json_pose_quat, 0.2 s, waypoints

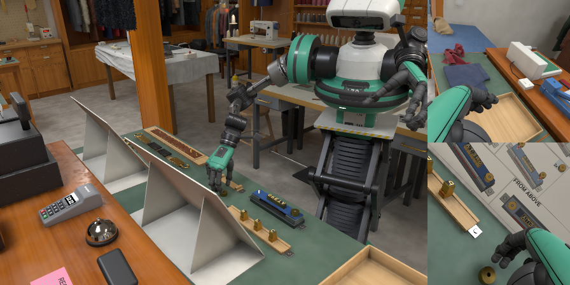R 485 -315 873, 0 1 -100, 99 -12 0, 34, tips 15 22 124, 23 72 125, 6 72 125, -10 40 66, -21 39 59. L 528 148 1226, 62 -47 -63, -58 -81 4, 96, tips 15 12 123, 21 -106 124, 4 -106 125, -13 -107 122, -28 -104 102. Camera 1339 214 1499, -76 -50 -42, -53 85 -5
{"right": {"position": [0.485, -0.315, 0.873], "rotation": [0.002, -0.748, -0.664, -0.002], "gripper": 0.034, "thumb": [0.015, 0.022, 0.124], "index": [0.023, 0.072, 0.125], "middle": [0.006, 0.072, 0.125], "ring": [-0.010, 0.040, 0.066], "little": [-0.021, 0.039, 0.059]}, "left": {"position": [0.528, 0.148, 1.226], "rotation": [0.149, 0.862, -0.268, 0.404], "gripper": 0.096, "thumb": [0.015, 0.012, 0.123], "index": [0.021, -0.106, 0.124], "middle": [0.004, -0.106, 0.125], "ring": [-0.013, -0.107, 0.122], "little": [-0.028, -0.104, 0.102]}}

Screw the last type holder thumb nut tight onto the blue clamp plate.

{"right": {"position": [0.488, -0.313, 0.870], "rotation": [0.000, -0.748, -0.664, -0.003], "middle": [0.006, 0.071, 0.125], "ring": [-0.010, 0.040, 0.065], "little": [-0.021, 0.039, 0.060]}}
